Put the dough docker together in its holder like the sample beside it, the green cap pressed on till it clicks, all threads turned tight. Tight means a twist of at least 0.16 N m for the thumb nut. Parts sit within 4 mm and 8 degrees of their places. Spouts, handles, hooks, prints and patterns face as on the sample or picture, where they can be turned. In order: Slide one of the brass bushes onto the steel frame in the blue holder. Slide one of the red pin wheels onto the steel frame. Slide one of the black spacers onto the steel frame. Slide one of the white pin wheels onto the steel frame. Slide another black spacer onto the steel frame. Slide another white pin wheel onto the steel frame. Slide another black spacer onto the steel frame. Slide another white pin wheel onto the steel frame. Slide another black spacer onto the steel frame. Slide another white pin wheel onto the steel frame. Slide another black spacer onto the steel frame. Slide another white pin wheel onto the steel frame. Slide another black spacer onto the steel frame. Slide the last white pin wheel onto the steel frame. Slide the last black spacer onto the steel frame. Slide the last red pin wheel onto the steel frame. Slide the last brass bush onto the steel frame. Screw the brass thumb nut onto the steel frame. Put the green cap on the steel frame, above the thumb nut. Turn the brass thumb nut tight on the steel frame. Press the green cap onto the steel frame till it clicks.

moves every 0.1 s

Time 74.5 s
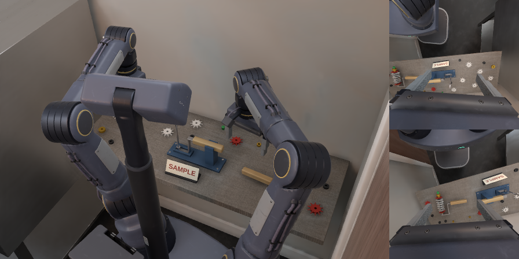C544 R534723465500600500421500562110e551659389 L448708498500600500421500562110e427655423

R500499499 L500499499
B499505504
B497517515
L498500499 B494533529
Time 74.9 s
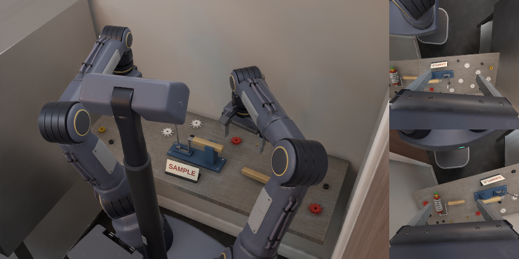C544 R529723468499600500420499559110e549659391 L443707499499600500420499559110e424655423

B491546539
B489552545
B490550543
B491543537
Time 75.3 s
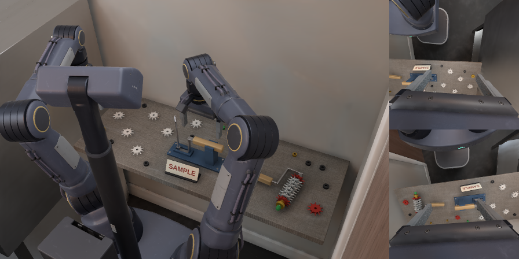C544 R498723483500600500413500549110e530659409 L409708503500600500413500549110e402656425

R503500498 B494530526
B497513512
hold
hold
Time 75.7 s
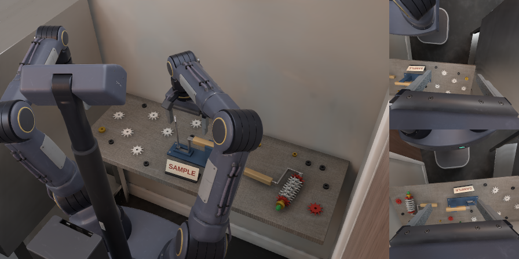C544 R490723486500600500411500546110e522659414 L401708503500600500411500546110e393656425

hold
hold
hold
hold
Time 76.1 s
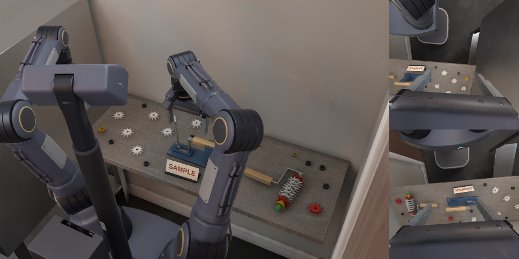C544 R490723486500600500411500546110e522659415 L401708503500600500411500546110e393655425

hold
R508501497500500500460 L508501500500500500460
R517504494500500500460 L517503503500500500460
R533510491499499501460 L532508506500499500460
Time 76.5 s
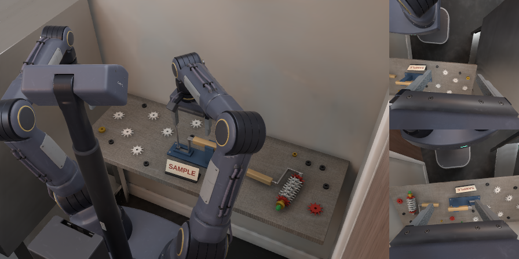C544 R495724485500600500411500546094e523659413 L405709504500600500411500546110e393655427

R546515488497499502460 L545513509501498500500
R555519486494498503464 L555518511501492500460
R559522485490496504500 L559521513501485500460
R558525485488495505500 L558523513501481499460
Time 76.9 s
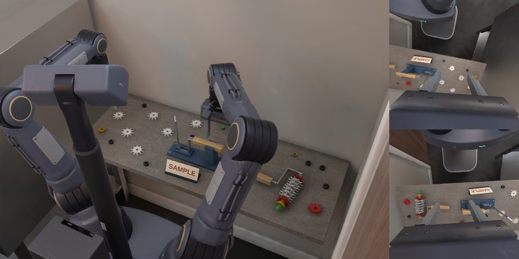C544 R518733479495599489409500542062e529660408 L428717508499600500405499532058e388656439

R559526485487495505500 L559524513500478499467
R557527486486495505500 L559523512498476499500
R558528486485494505500 L560523513496475499500
R557528486485494504500 L559524514494473499500
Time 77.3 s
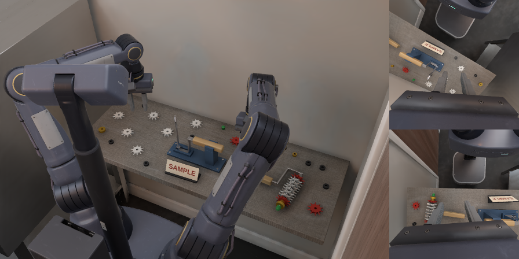C544 R542745472488594469406499535051e537665415 L453727513500600496400500499032e384664472

R557528485485494504500 L559524513493472499500
R557530485485494504500 L559525513491470497500
R556531486485494504500 L559525513489470495500
R555532486486494503500 L558525514487470493500
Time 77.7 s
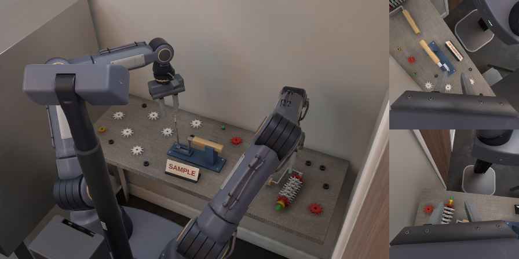C544 R562756467485586451404499528051e547676427 L475736517506599485407500464032e400675494

R554533486487495502500 L558525515487469491500e532530534
R552535486488495501500 L557525516487469489500
R549536487491496501500 L556525516488470487500
R543537488495498500500 L556526517489470486500
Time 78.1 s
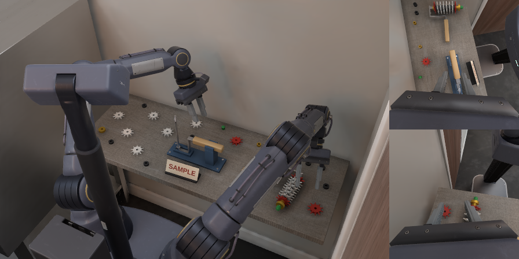C544 R584770460485575436402499522051e556693436 L500747523528592473431500428032e412686506

R533534489 L555526517491472486500
R520529492500499499500 L554527517493473486500
R510523495 L554527517495474486500e519524513
R503516497 L554528517497476487500e524525511
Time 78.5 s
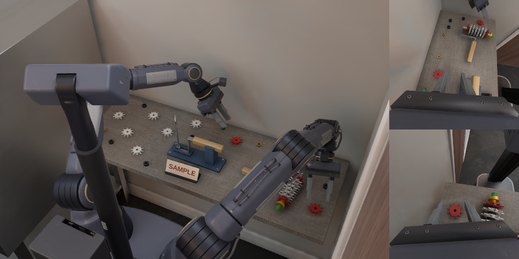C544 R595784456486574434402500521051e561703439 L527760528556580479466499406032e421696511

R500509498 L553530518499478489500e531525508
R499503499 L552531516500484493500
L549531515500489495500
L544532513
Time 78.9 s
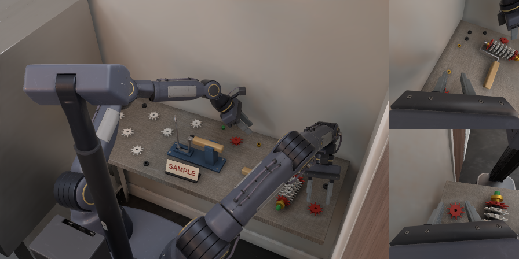C544 R595786456486574435402500521051e562704439 L547772532565575489484499401032e437707513

L534530511
L522526508
L511520505
L503512503
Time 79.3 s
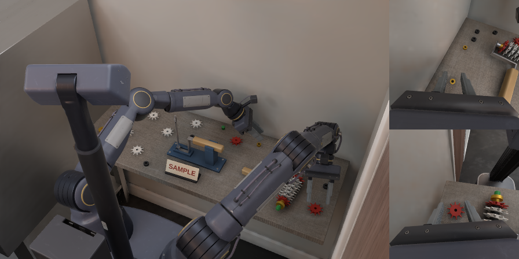C544 R595786456486574435402500521051e562704439 L558785535566575490486499401032e449719511

L500507501
hold
L498500500
L498499500
hold
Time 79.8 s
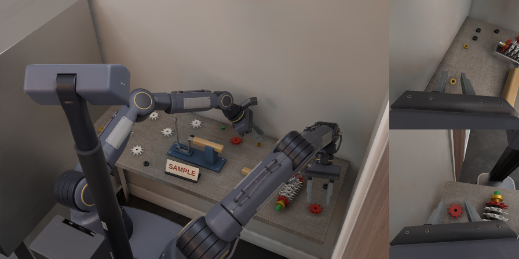C544 R595786456486574435402500521051e562704439 L558786535566574491486500401032e450720511

hold
hold
L498498500
R498498499 L497498499
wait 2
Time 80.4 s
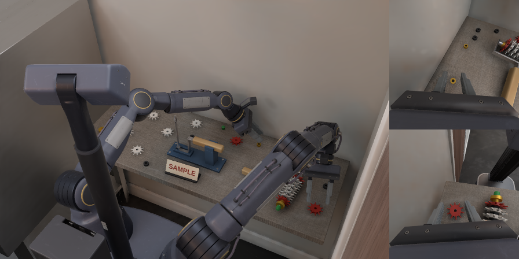C544 R595786456486574435402500521051e562704439 L558786535566574490486500401032e449720511

hold
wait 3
L499505500
L499512499
L499519499
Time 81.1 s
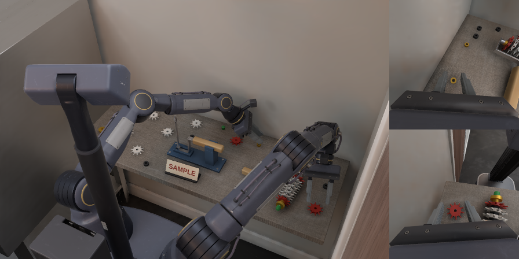C544 R595786456486574435402500521051e562704439 L558789535566574491486500401032e449721512

L499521499
L499516500
L498509500500500500468
L498503499
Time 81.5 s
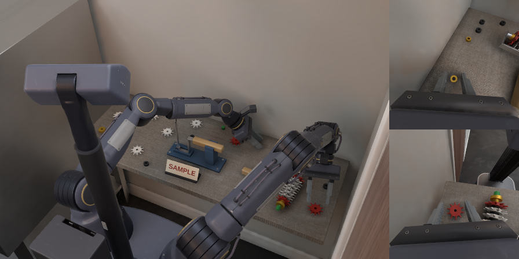C544 R595786456486574435402500521051e562704439 L558795535566574490486500401032e450726512

hold
L499499500
L499499500
hold
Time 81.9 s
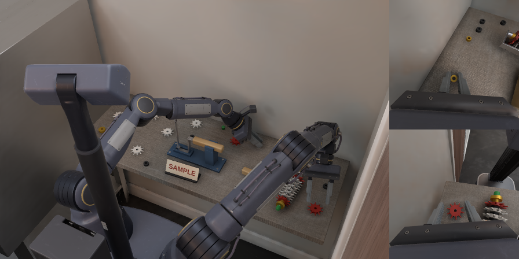C544 R595786456486574435402500521051e562704439 L558796535566575490486500401016e450726512

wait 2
L497491499
L494481499e491491502
L484465499500501499500
L473456498500502499500
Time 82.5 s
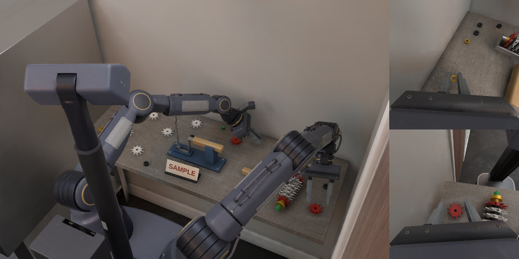C544 R595786456486574435402500521051e562704439 L555789535566574490485500401016e446721513

L461449497499504498500
L454452495499505498500
L448455496499506498500
L445458495499507499500e446478500
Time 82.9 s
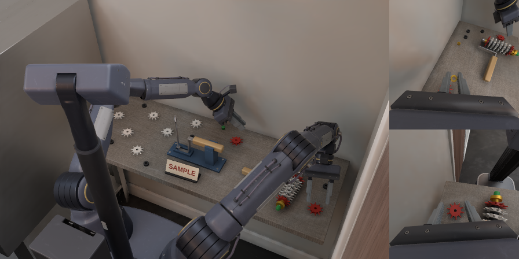C544 R595786456486574435402500521051e562704439 L540771535567573487481500402016e427705515

L443461495499508499500
L441462495499508498500
L440464495499508498500
L440467494499507498500
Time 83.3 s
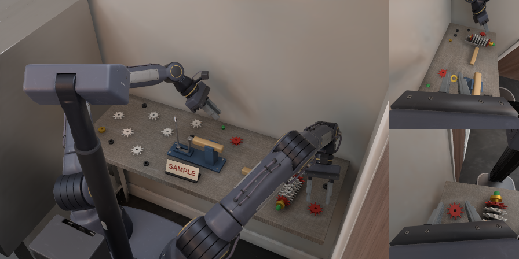C544 R594786456486574435402500521051e562704439 L514753534567571479470500405016e404697513

L440469494499507498500e452489484
L438470494499506498500e453491481
L440475494499505499500e458491479
L447483493499503499500
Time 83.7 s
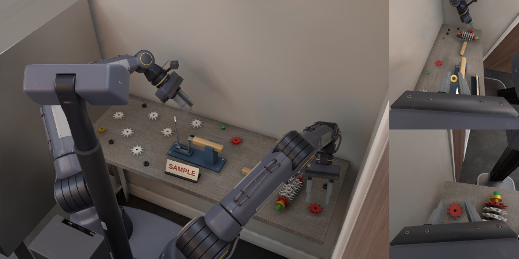C544 R594786456486574435402500521051e562704439 L492743533567569474463500407016e385692505

L461495493
L476506494
L490511495
L497511497
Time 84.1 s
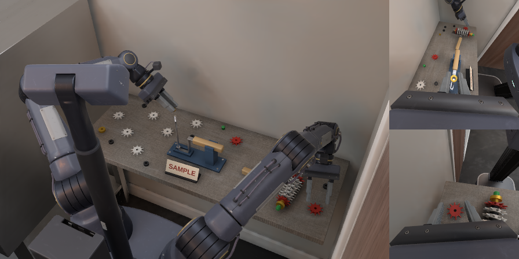C544 R594785456486574435402500521051e562704439 L478742531567569472462500408016e376690500

L500508498
L500505498
R499499499 L500502499
hold
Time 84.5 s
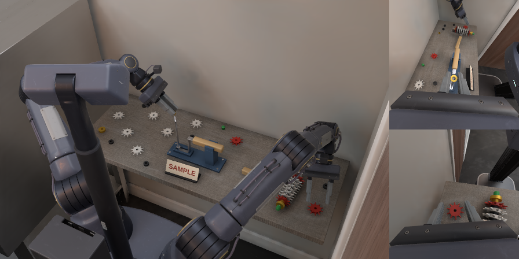C544 R594786456486574435402500521051e562704439 L478745530567569472462499408016e376691501

L500499499
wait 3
L500500499
hold
hold
L500499499
hold
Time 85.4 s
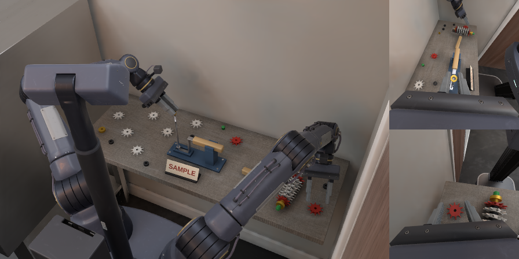C544 R594785456486574435402500521051e562704439 L478746530567569472462499408016e376691501

hold
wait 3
R500503499 L501502498
R500508499 L502506498
R499514499 L501509499
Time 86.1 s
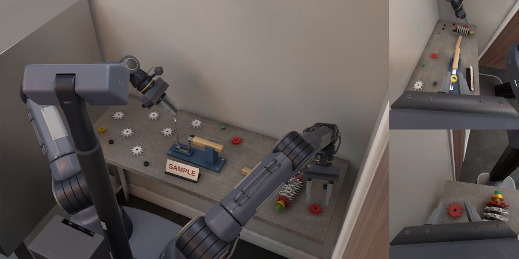C544 R594788456486574435402500521051e562705439 L479747530567569472462499408016e377692501

R499517499 L500509499
R499517499 L498512499
R500514499 L498517500e497513507
R500509499 L498526500
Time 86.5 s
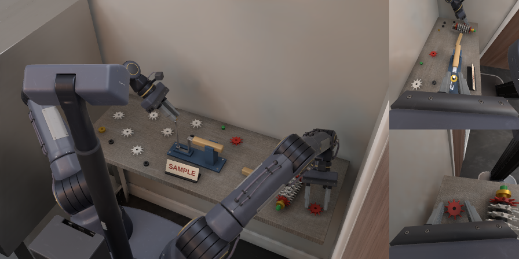C544 R594794456486574434402500521051e563709440 L478752530567569472462500408016e376694503

R500505499500500500460 L499536499
R500501499500500500460 L500544499501500501500
R499500499500500500460 L501549498501500503500
L501548498502500504500e507520514
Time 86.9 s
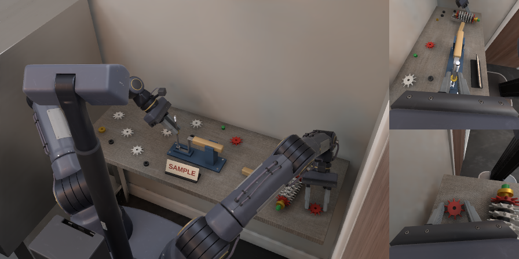C544 R594795456486574434402500521049e563710441 L478770530566570472461499408015e377702508

R499500499500500500460 L501543498502500504500
R500499499500500500466 L500535499502500503500
L500528499501500503500
L499519499501500502500
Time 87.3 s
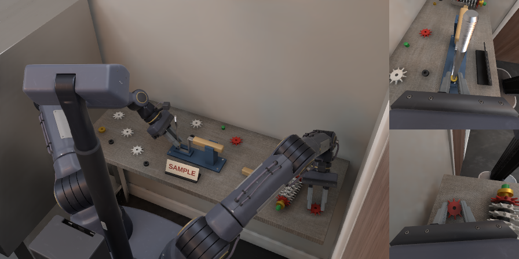C544 R594795456486574434402500521033e563710441 L479785530562573473461500408015e380708512

L499510499501500501512
L499504499
hold
hold
